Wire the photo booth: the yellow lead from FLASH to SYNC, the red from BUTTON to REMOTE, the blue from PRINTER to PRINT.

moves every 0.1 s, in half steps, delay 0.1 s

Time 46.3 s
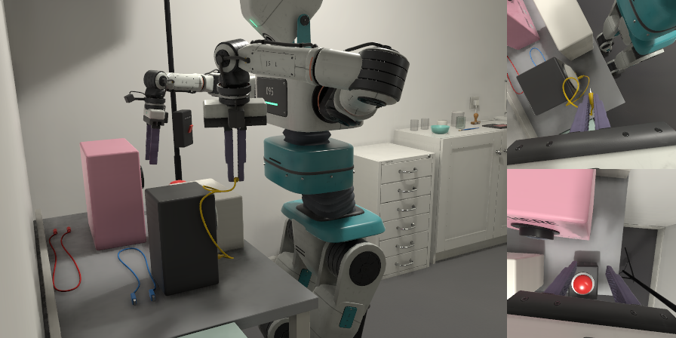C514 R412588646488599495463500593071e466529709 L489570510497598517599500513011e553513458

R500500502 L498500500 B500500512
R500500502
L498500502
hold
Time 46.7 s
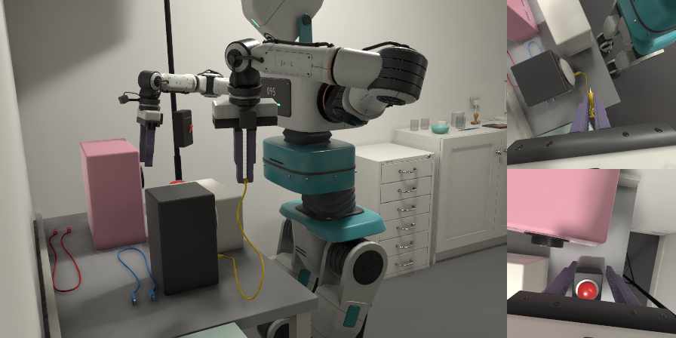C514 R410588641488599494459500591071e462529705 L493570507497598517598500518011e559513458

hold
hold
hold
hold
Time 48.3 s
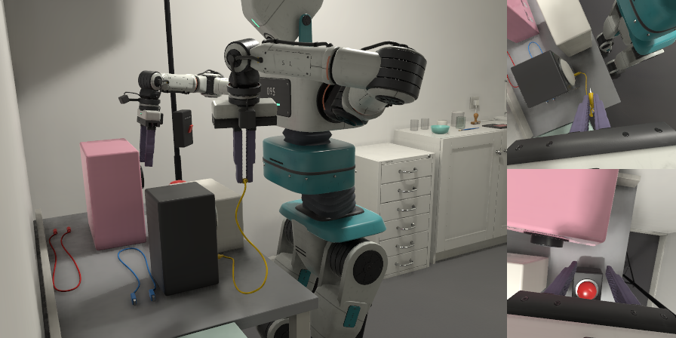C514 R410588641488599494459501591071e462529705 L493570508497598517598500518011e559513458

hold
hold
hold
hold
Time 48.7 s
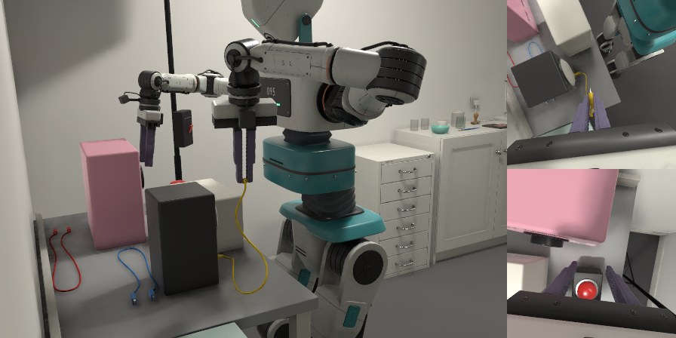C514 R410588641488599494459501591071e462529705 L493570508497598517598500518011e559513458

hold
hold
hold
hold
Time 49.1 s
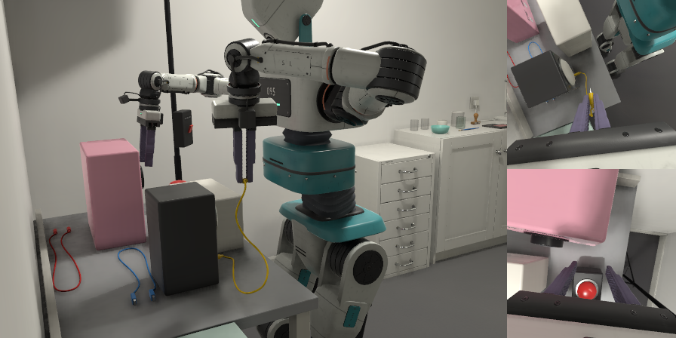C514 R410588641488599494459501591071e462529705 L493570508497598517598500518011e559513458

hold
L501510506498490500500
L500524514496478499500
L498538525493464497500
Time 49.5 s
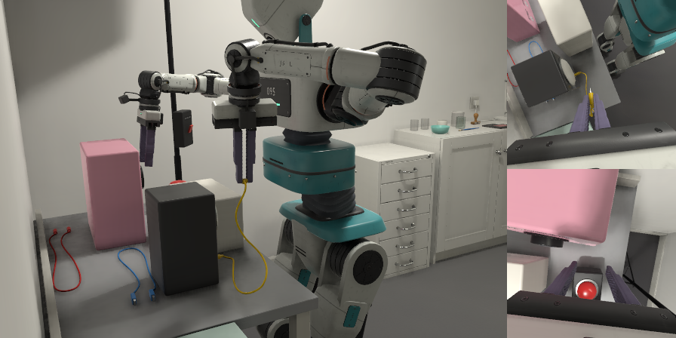C514 R410588641488599494459501591071e462529705 L493570508496599516598500521011e559513458

L495546535493452497500
L492544542493446497500
L487540547493446495500e433472514
L482534553493444495500e417462525
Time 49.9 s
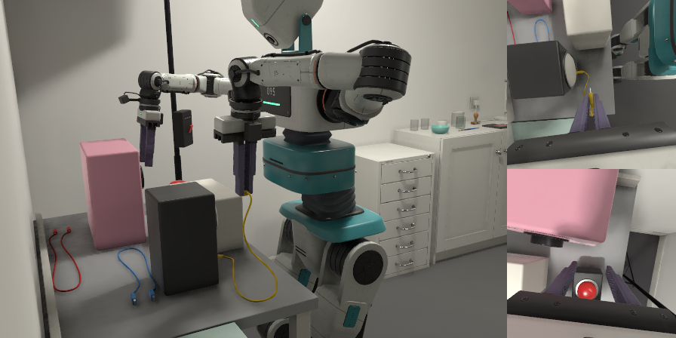C514 R410588641488599494459500591071e462529705 L492580515494599509585500552011e551511459

L478528556493444495500
L476522556495448495500
L476518552497454494500
L480512542499464494500
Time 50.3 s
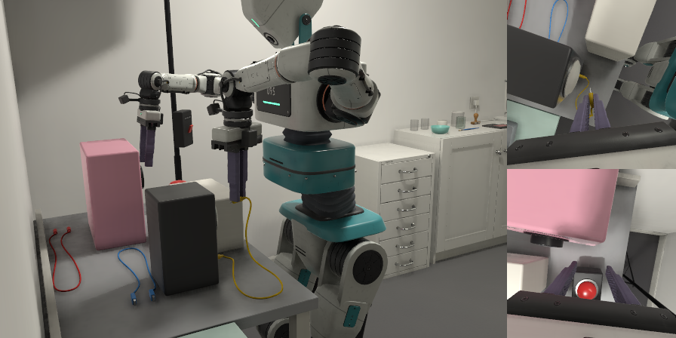C514 R410588641488599494459500591071e462529705 L487586528497600501557501582011e531504466

L486506528499476496500
L492502515500486500500
L495502509500492500500
hold
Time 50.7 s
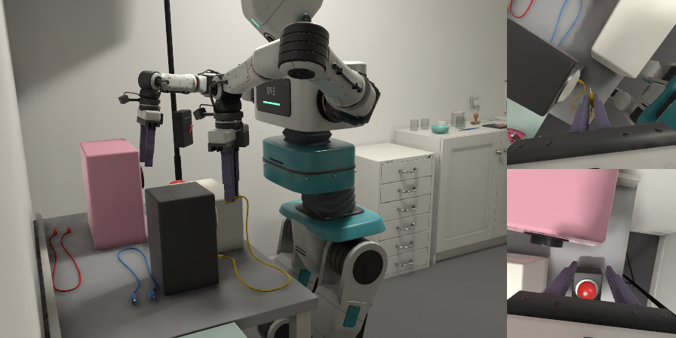C514 R410588641488599494459500591071e462529705 L484588534500600500540500592011e521502472

hold
hold
B500500499
B500500494
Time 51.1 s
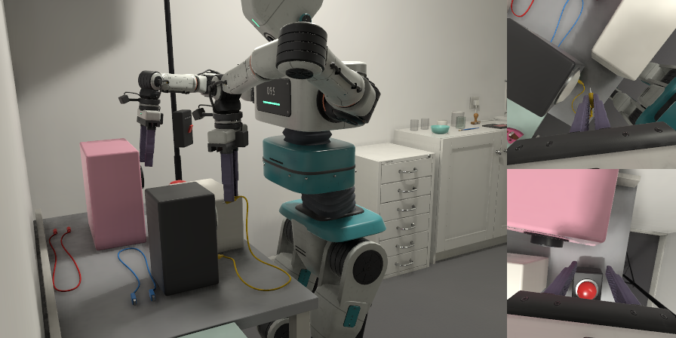C514 R410588641488599494459501591071e462529705 L484588535500600500538500592011e521502472

B500500485
B500500474
R500500502 B500500464
B500500454
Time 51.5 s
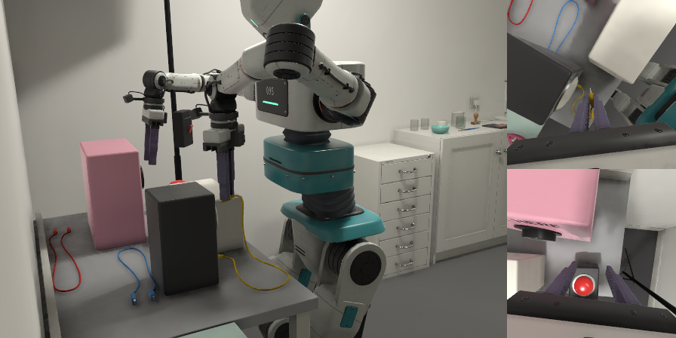C514 R413588649487599495464500593071e467529709 L480588539500600500544500590011e515502473

R500500502 B500500445
L500500502 B500500438
R500500502 B500500433
B500500428
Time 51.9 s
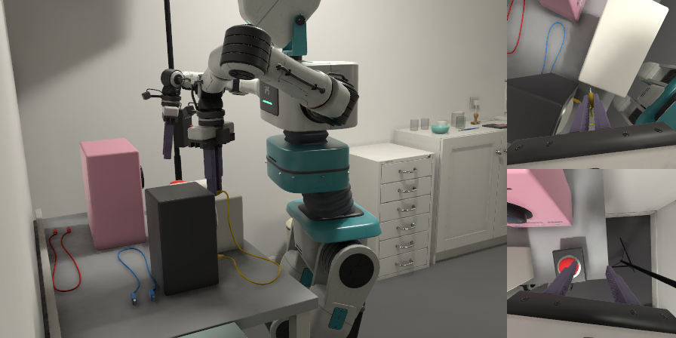C514 R424588671486599497481501598071e487529720 L472588551500600500559500581011e496502480

B500500425
R502500500 B500500423
B500500423
B500500425
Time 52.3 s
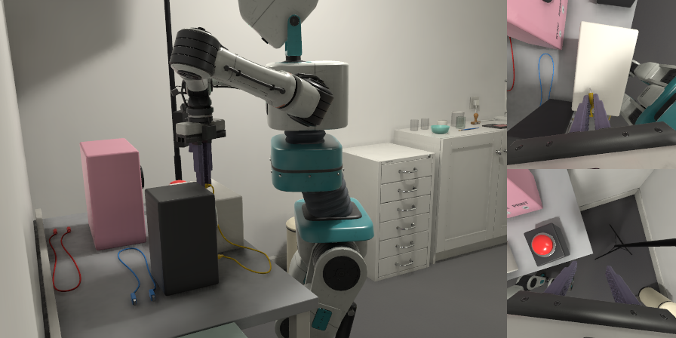C514 R446588697486599500505501600071e518529730 L464588569500600500576500565011e471502495

B500500428
B500500432
B500500438
B500500446
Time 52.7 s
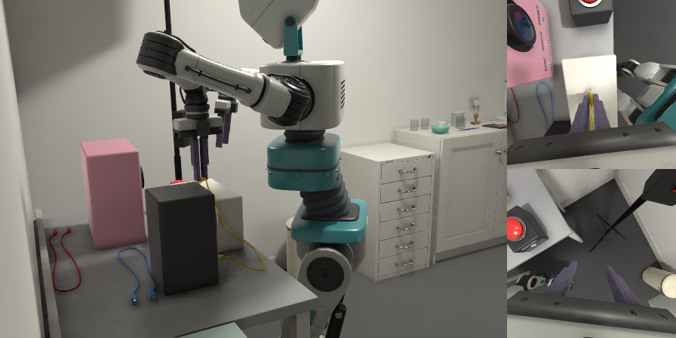C514 R471588716486599503526501597071e549529733 L460588587500600500588500547011e451502514

R498500500 B500500454
B500500463
B500500473
R500500498 B500500484
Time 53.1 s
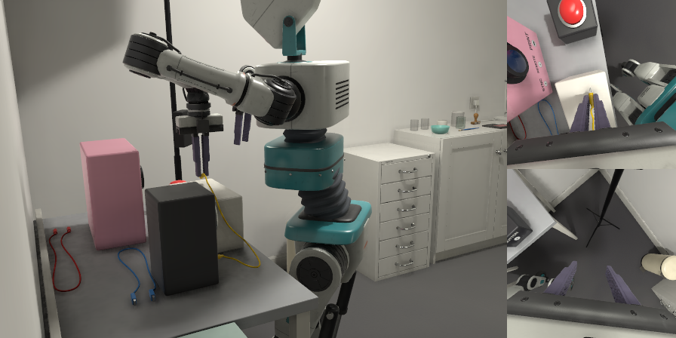C514 R488588725487599505539501592071e569529731 L460588599500600500594500535011e440502528

R498500498 L498498498
hold
L500500500
R500500500
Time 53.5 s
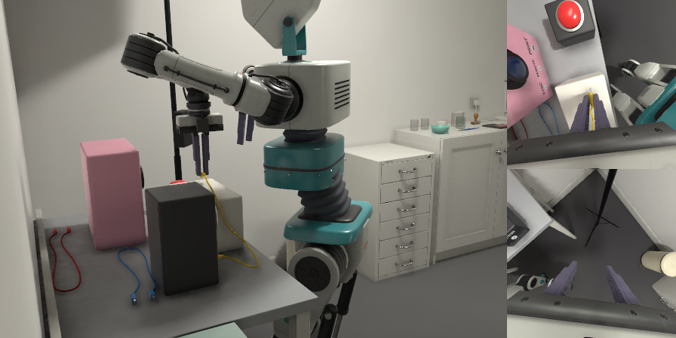C514 R490588726487599505540501592071e573529730 L460588600500600500594500533011e438502531

hold
hold
L498500498
L482498491501492504500
L465498481501482508500
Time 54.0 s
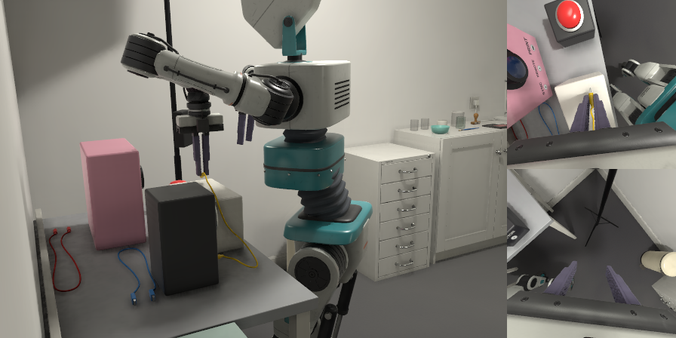C514 R490588726487599505540501592071e573529730 L460588600500600500594500533011e438502531

L438496467502472514500
L416494454503462520500
L409494451501456522500
L412494455498454525500e514492474
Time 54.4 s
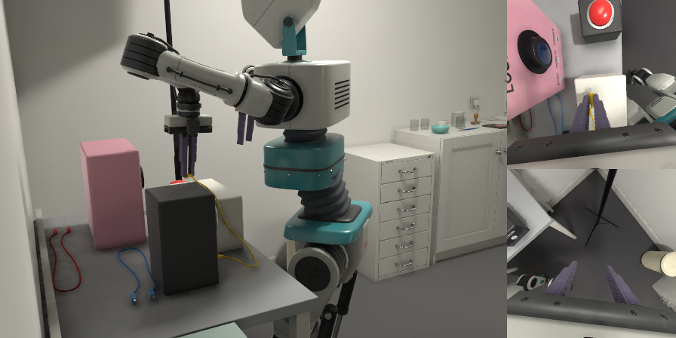C514 R490588726487599505540501592071e573529730 L447587593490600501585508552011e441502521

L422496468494452525500e505484503
L438500481492452526500e495482531
L457504497490452526500
L473508508490454524500
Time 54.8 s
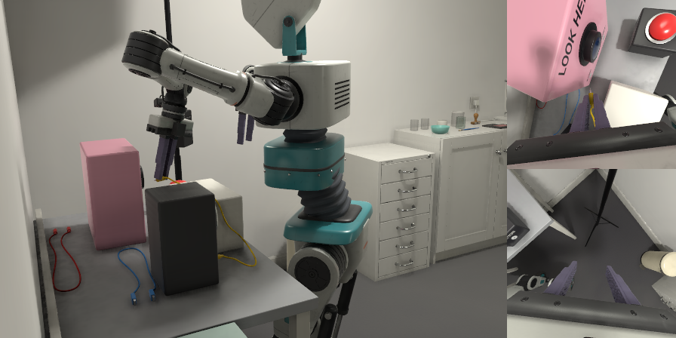C514 R490587726487599505540501591071e573529730 L430587586474596491558523578011e442500520

L482512515489458520500
L488516516489460518500
L492518513488464516500
L494520511488468512500
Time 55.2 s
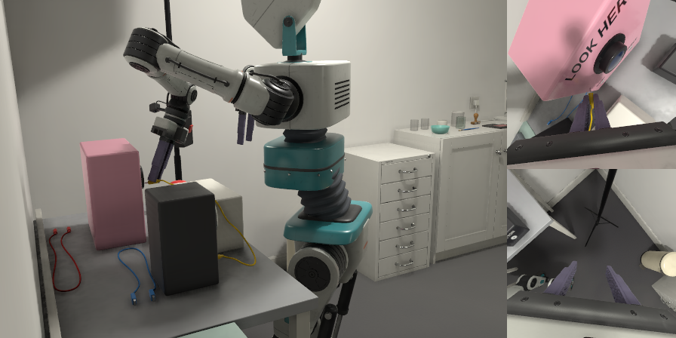C514 R490588726487599505540500591071e573529730 L426590588465589472525538589011e438499539

L494522511489470510500e499514573
L496526511487470510500
L496526513487470508500
L496526513487470508500
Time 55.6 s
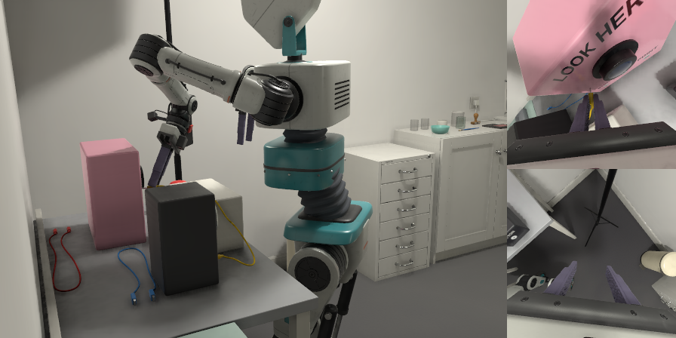C514 R490588726487599505540500591071e573529730 L425595590467583455499548588011e438502556

L498528510485470506500
L500526512487472506500
L498522512488478504500
L499516508492484503500
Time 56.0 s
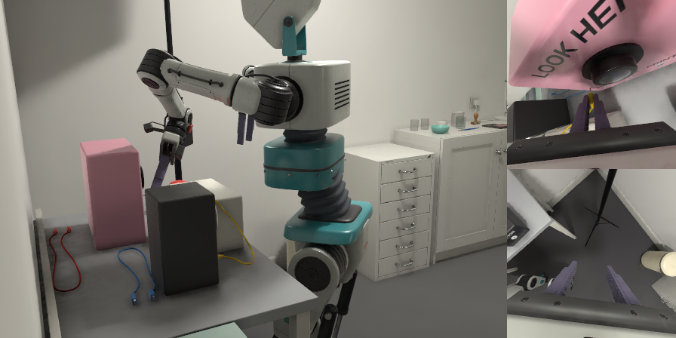C514 R490588726487599505540500591071e573529730 L424600593475575439477557579011e439511570

L499510504496490503500
L500506502498496500500
L500502502
hold
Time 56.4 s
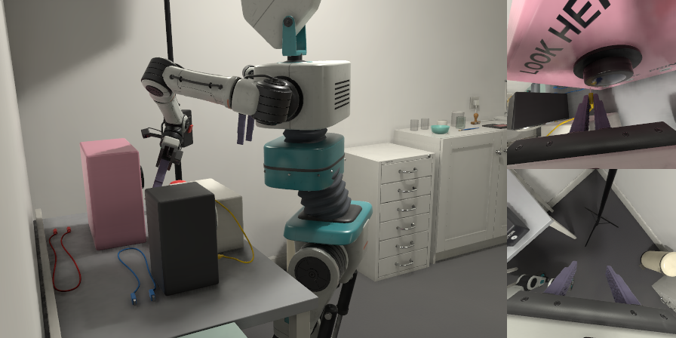C514 R490588726487599505540500592071e573529730 L424603594480572433469560574011e439516575

hold
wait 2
L498514500
L498530500
L498542500
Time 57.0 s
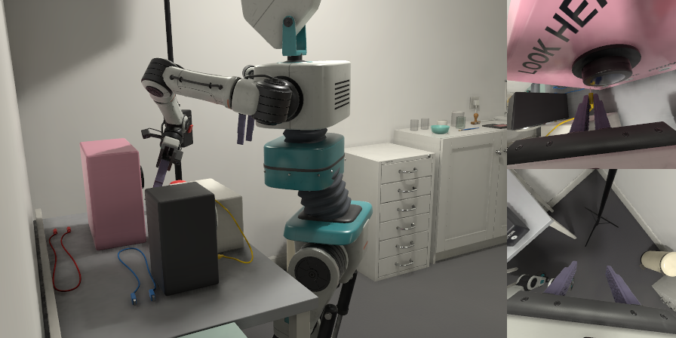C514 R490588726487599505540501591071e573529730 L424604594480572434469560574011e439516575

L498546500e502524516
L498550500
L498548502
L496542501
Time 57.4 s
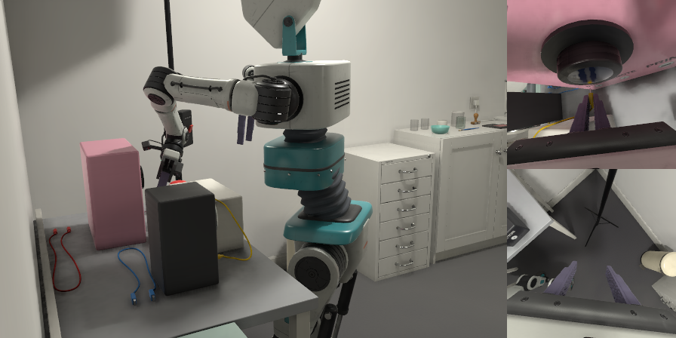C514 R490587726487599505540501591071e573529730 L424614594480572433469560574011e440522578

L498534500
L500522500
L500512500
L496504499
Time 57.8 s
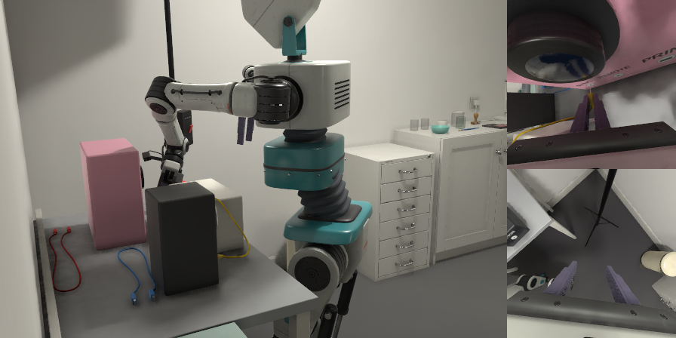C514 R490588726487599505540501591071e573529730 L424621594480572433469560574011e440528579

L491502497
L490500498
L491500495
L491500495
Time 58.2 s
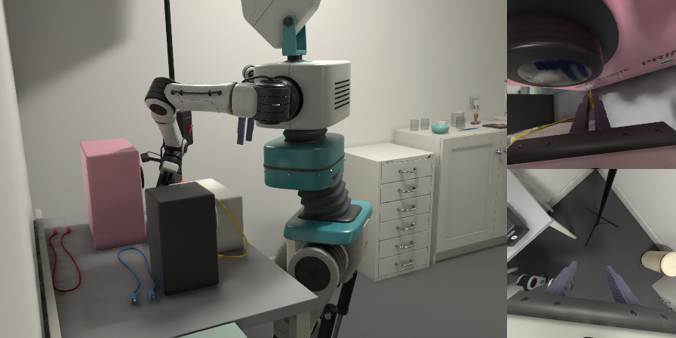C514 R490588726487599505540501591071e573529730 L422622594480572434470560574011e440528579

L489500496
L490500498
L490500498
L491500497
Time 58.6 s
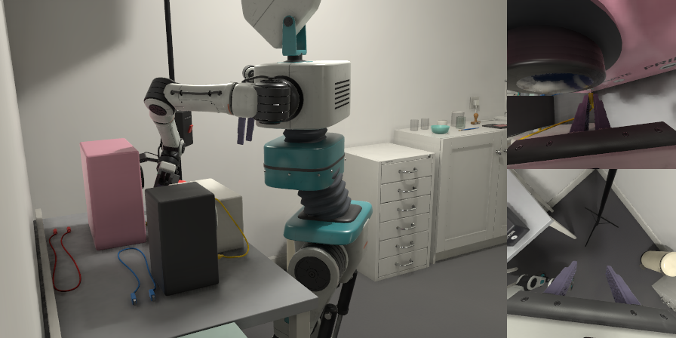C514 R490588726487599505540501591071e573529730 L421622593481572433470560574011e439529578

hold
hold
L489500496
L483500493
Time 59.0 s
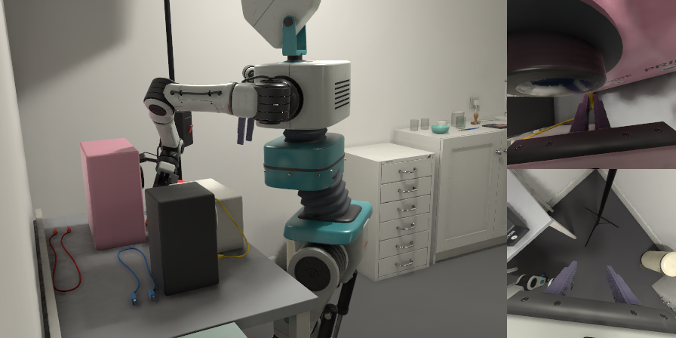C514 R490588726487599505540501591071e573529730 L420622593481572433470560574011e439529578

L479500493e495510491
L476500492e492518487
Le495510491
L485500494
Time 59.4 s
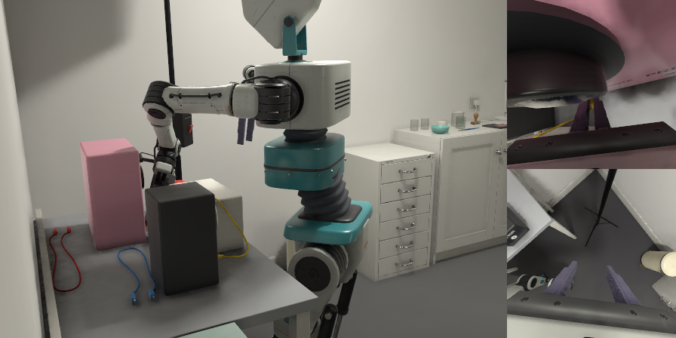C514 R490588726487599505540501592071e573529730 L418622592482572433470560574011e438530576

hold
hold
L491500497
L498500498
L502500502
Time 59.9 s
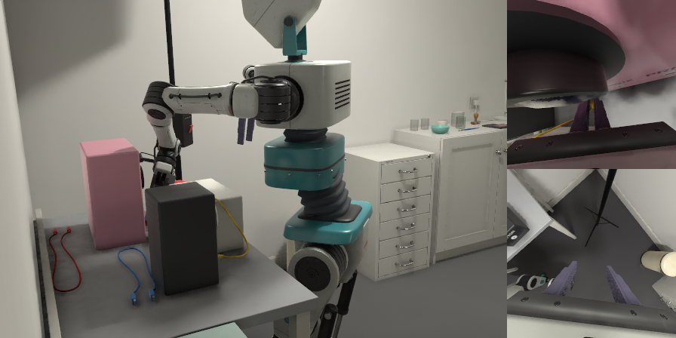C514 R490588726487599505540501591071e573529730 L418622592481572434470560574011e438531575

L507500503
hold
hold
L502500502500500500521
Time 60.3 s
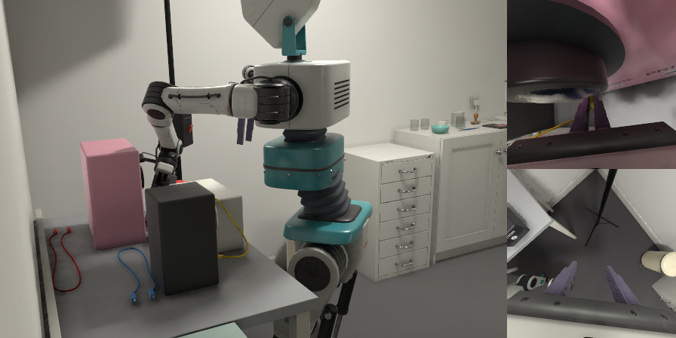C514 R489588726487599505540500592071e573529730 L418622592479572433469560574011e438531576

L500500500
hold
L500498502
L504488512
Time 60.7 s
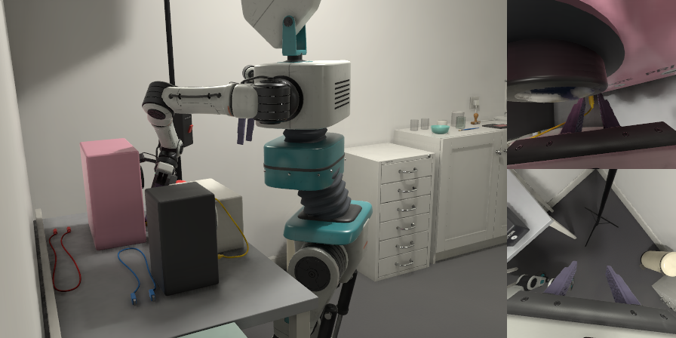C514 R490588726487599505540501591071e573529730 L419622592479572434469560574032e438531576

L506474523
L508458537506500501500
L510446549513498504500
L507436560526498508500e502438490
